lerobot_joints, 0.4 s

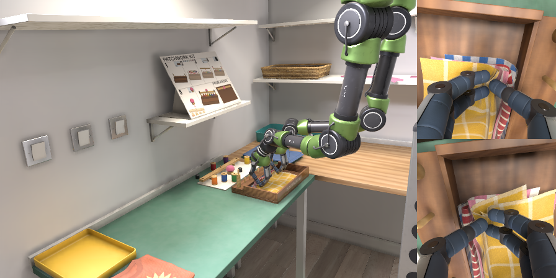R joints -13 1 85 -11 -48 -163, 527 -132 40, 0 0 -100, -100 -1 0, 0, tips 0 -7 141, 12 11 144, -12 5 145. L joints -25 4 82 -21 -51 -146, 520 53 41, 0 1 -100, 100 1 0, 0, tips 0 12 142, 12 -4 144, -12 -3 144. Torso joints 735. Base. Camera -177 1299 670, 60 -75 -28, -79 -61 -6
{"right_j1.pos": -13.2, "right_j2.pos": 1.2, "right_j3.pos": 85.3, "right_j4.pos": -11.1, "right_j5.pos": -47.7, "right_j6.pos": -162.6, "right_grip.pos": 0, "right_thumb_x.pos": 0.0, "right_thumb_y.pos": -7.2, "right_thumb_z.pos": 140.9, "right_index_x.pos": 11.5, "right_index_y.pos": 10.6, "right_index_z.pos": 143.6, "right_middle_x.pos": -11.5, "right_middle_y.pos": 4.8, "right_middle_z.pos": 144.8, "left_j1.pos": -24.9, "left_j2.pos": 4.1, "left_j3.pos": 81.9, "left_j4.pos": -21.4, "left_j5.pos": -50.7, "left_j6.pos": -146.3, "left_grip.pos": 0, "left_thumb_x.pos": 0.0, "left_thumb_y.pos": 11.9, "left_thumb_z.pos": 141.7, "left_index_x.pos": 11.5, "left_index_y.pos": -4.0, "left_index_z.pos": 144.0, "left_middle_x.pos": -11.5, "left_middle_y.pos": -2.8, "left_middle_z.pos": 143.9, "t1.pos": 735.0, "forward.pos": 0.0, "left.pos": 0.0, "turn_left.pos": 0.0}

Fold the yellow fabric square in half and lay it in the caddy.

{"right_j1.pos": -13.4, "right_j2.pos": 0.6, "right_j3.pos": 86.9, "right_j4.pos": -11.1, "right_j5.pos": -48.7, "right_j6.pos": -162.6, "right_grip.pos": 22, "right_thumb_x.pos": 0.0, "right_thumb_y.pos": -22.6, "right_thumb_z.pos": 145.4, "right_index_x.pos": 11.5, "right_index_y.pos": 21.6, "right_index_z.pos": 146.8, "right_middle_x.pos": -11.5, "right_middle_y.pos": 22.8, "right_middle_z.pos": 146.6, "left_j1.pos": -24.9, "left_j2.pos": 3.6, "left_j3.pos": 83.6, "left_j4.pos": -20.6, "left_j5.pos": -51.9, "left_j6.pos": -147.0, "left_grip.pos": 22, "left_thumb_x.pos": 0.0, "left_thumb_y.pos": 22.6, "left_thumb_z.pos": 145.5, "left_index_x.pos": 11.5, "left_index_y.pos": -22.1, "left_index_z.pos": 146.8, "left_middle_x.pos": -11.5, "left_middle_y.pos": -22.0, "left_middle_z.pos": 146.8, "t1.pos": 735.0, "forward.pos": 0.0, "left.pos": 0.0, "turn_left.pos": 0.0}
